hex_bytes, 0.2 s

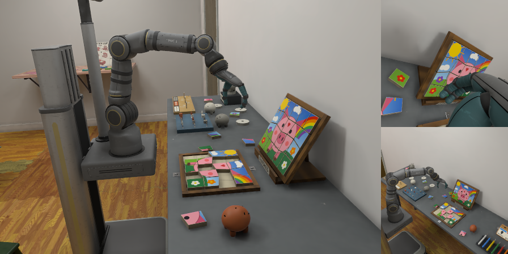R 135 262 960, 0 100 1, 75 1 -66, 55, tips 13 5 104, 21 73 105, 6 73 105. Base. Camera 420, -2 33 94, 100 5 0

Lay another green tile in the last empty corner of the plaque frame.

9959B380381280E6DE4DC800800800800800800800800800800800800
